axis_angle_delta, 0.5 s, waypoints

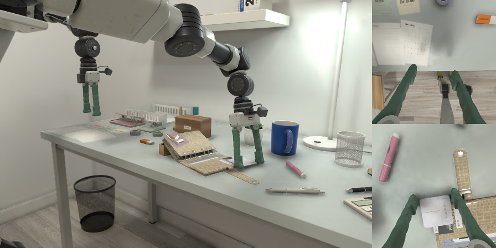R 699 -385 20, -8 -23 -97, -98 19 3, 81. L 480 234 137, 0 0 -100, -9 -100 0, 83. Camera -91 -869 346, 70 68 -22, 70 -71 0

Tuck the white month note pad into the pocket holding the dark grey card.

right position: 0.1 0.1 1.3; rotation: -0.13 -0.04 0.99 0.3
left position: 0.0 0.0 0.0
